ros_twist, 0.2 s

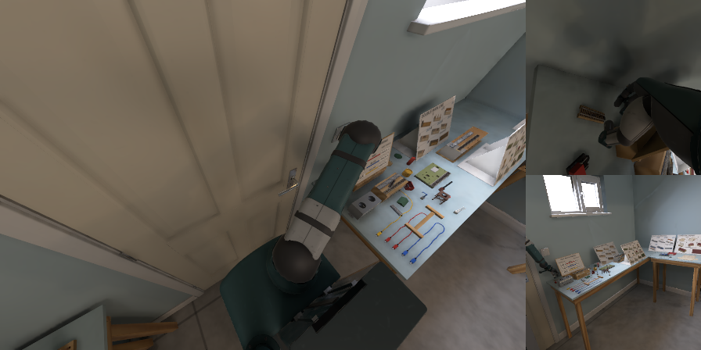R 293 -558 36, -21 -21 -96, 69 -72 0, 20, tips 17 22 106, 17 72 108, 6 44 74. Base. Camera 4 132 858, 53 -34 -78, -54 -84 0

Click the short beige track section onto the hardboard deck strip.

twist: {linear: {x: 0.001, y: -0.001, z: -0.099}, angular: {x: 0.00, y: 0.00, z: 0.00}}
gripper: {position: 0.021}
thumb: {thumb_x: 0.000, thumb_y: 0.000, thumb_z: 0.000}
index: {index_x: 0.000, index_y: 0.000, index_z: 0.000}
middle: {middle_x: 0.000, middle_y: 0.000, middle_z: 0.000}
cmd_vel: {linear: {x: 0.000, y: 0.000}, angular: {z: 0.00}}
